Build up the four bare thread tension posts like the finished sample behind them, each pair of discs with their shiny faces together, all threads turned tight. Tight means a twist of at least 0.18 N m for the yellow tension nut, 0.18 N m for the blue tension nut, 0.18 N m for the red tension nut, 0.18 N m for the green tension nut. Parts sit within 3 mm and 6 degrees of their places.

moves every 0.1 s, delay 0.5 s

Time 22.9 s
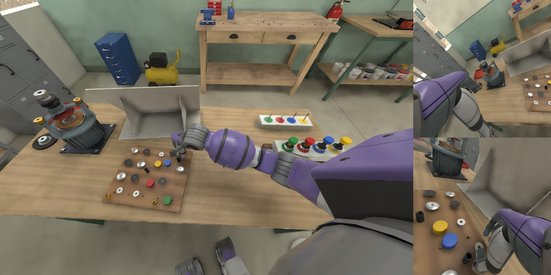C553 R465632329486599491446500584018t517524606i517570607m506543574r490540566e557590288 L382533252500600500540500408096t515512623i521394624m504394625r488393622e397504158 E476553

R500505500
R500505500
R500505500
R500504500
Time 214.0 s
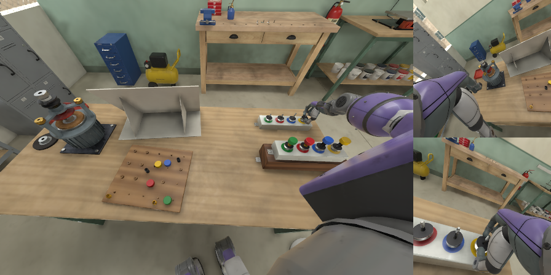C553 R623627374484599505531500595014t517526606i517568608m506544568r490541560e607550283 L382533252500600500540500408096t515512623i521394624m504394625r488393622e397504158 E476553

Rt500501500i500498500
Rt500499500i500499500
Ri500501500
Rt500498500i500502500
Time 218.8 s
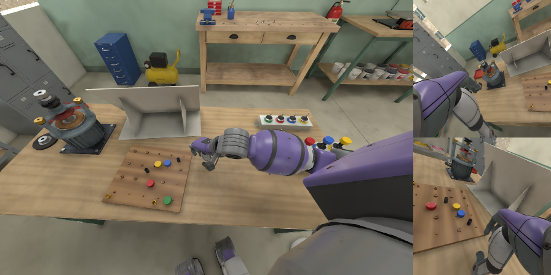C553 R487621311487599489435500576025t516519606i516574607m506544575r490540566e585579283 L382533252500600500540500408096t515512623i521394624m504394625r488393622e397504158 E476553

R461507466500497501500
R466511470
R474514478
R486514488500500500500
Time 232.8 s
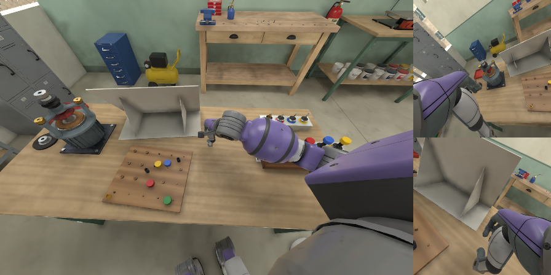C553 R495618335484599497480500598016t517526606i518568608m506544574r490540566e580581286 L382533252500600500540500408096t515512623i521394624m504394625r488393622e397504158 E476553

R452503473500489500500
R454503473500490500500
R452503472500490501500e461504499
R452504473500490501500
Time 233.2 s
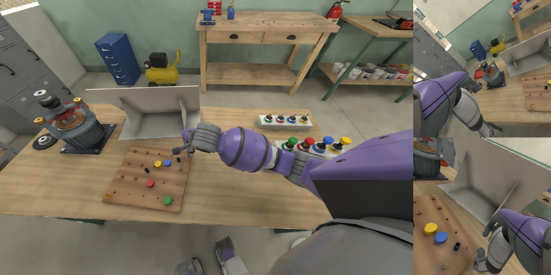C553 R475619324485599495466500594016t517526606i518568608m506544574r490540566e565588288 L382533252500600500540500408096t515512623i521394624m504394625r488393622e397504158 E476553

R452504473500489500500
R452503473500490500500
R453503473500491501500
R453503473500493501500e459495491
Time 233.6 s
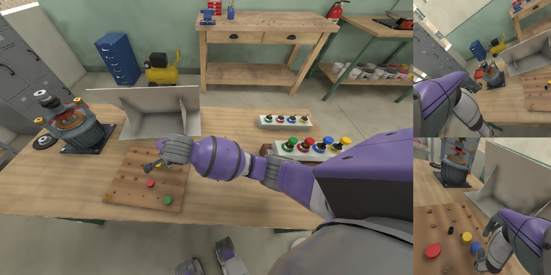C553 R454621312486599492451501587016t517526606i518568608m506544574r490540566e548592287 L382533252500600500540500408096t515512623i521394624m504394625r488393622e397504158 E476553

R453504472500495500500e458489495
R454506473500497500500e459483501
R460510478e465481502
R470513483e473483502
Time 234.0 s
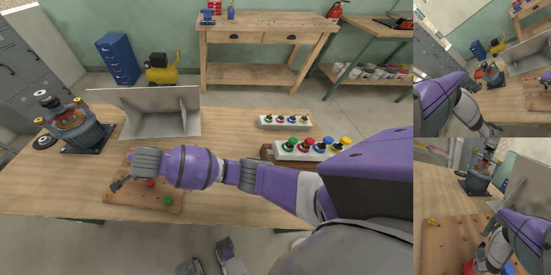C553 R433622300488599490438500579016t517526606i518568608m506544574r490540566e531592286 L382533252500600500540500408096t515512623i521394624m504394625r488393622e397504158 E476553

R483513490500500501500e485488503
R494510497e495493504
R499505500e499497503
hold
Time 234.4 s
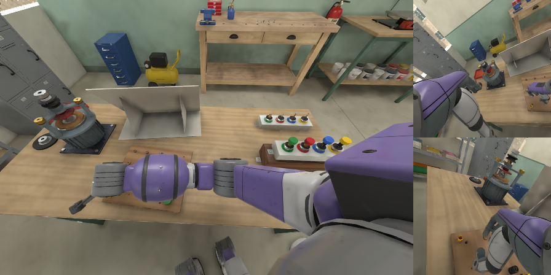C553 R413625289489599489433501574016t517526606i518568608m506544574r490540566e513588284 L382533252500600500540500408096t515512623i521394624m504394625r488393622e397504158 E476553

hold
hold
R499501499
R497503497e496496502
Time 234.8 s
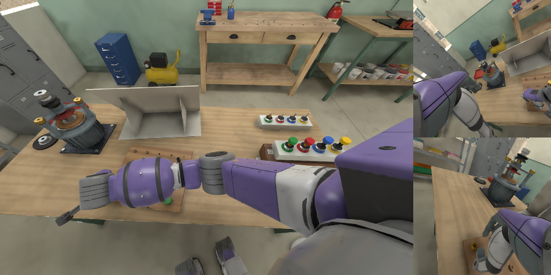C553 R406630286488599489433500574016t517526606i518568608m506544574r490540566e504582285 L382533252500600500540500408096t515512623i521394624m504394625r488393622e397504158 E476553

R496506496e494495502
R495508496e494495500
R496511496e495497499
R498512498e497497500
R500510500e498498502
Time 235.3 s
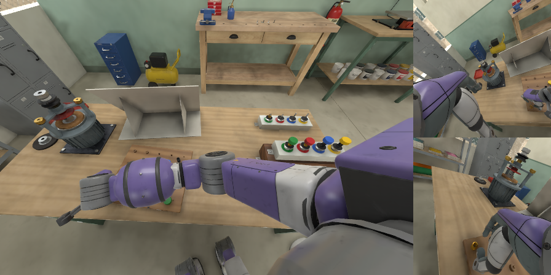C553 R406630285488599489433500574016t517526606i518568608m506544574r490540566e504582285 L382533252500600500540500408096t515512623i521394624m504394625r488393622e397504158 E476553

R500506501e499497503
R500503500e499498502
hold
hold
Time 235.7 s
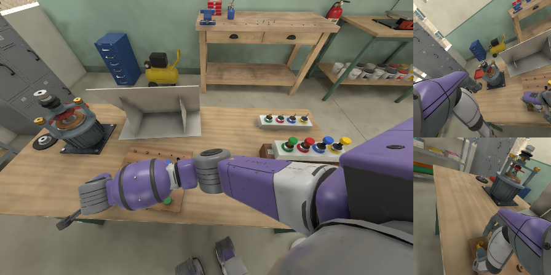C553 R405634284488599489433500574016t517526606i518568608m506544574r490540566e502580285 L382533252500600500540500408096t515512623i521394624m504394625r488393622e397504158 E476553

Rt501505500i500494500
hold
Ri500494500
Rt500502500i501494500
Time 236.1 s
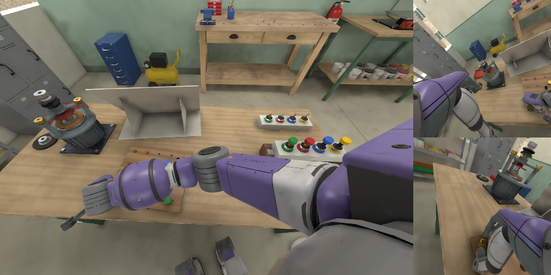C553 R404636284488599489433500574016t517526606i518568608m506544574r490540566e501579286 L382533252500600500540500408096t515512623i521394624m504394625r488393622e397504158 E476553

Ri501494500
Rt500502500i501494499
Rt500503500i501494499
Rt500501499i500498499
Rt500503498i500497498m500500497r500500498
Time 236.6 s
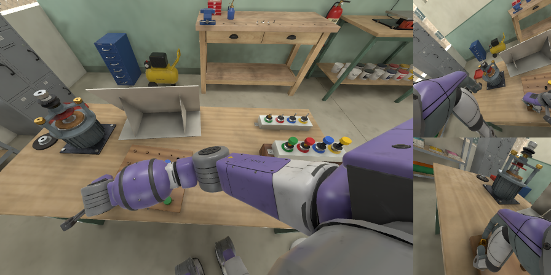C553 R404636284488599489433500574008t518530606i518563608m506544574r490540566e501579286 L382533252500600500540500408096t515512623i521394624m504394625r488393622e397504158 E476553

Rr500500497
R500499500t500504498i501495497m500500497
R500497500m500500497r500500497
R500494500
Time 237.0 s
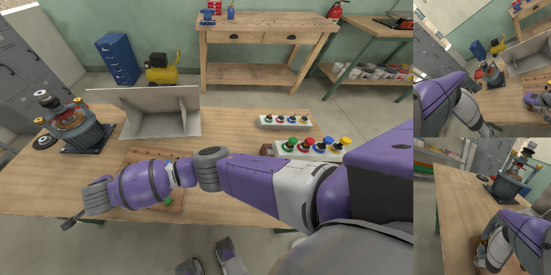C553 R404636284488599489433500574004t518531607i519557609m506544574r490540566e501579286 L382533252500600500540500408096t515512623i521394624m504394625r488393622e397504158 E476553

R500491500m500500497r500500497
R500489500
R500488500m500500497r500501497
R500489500
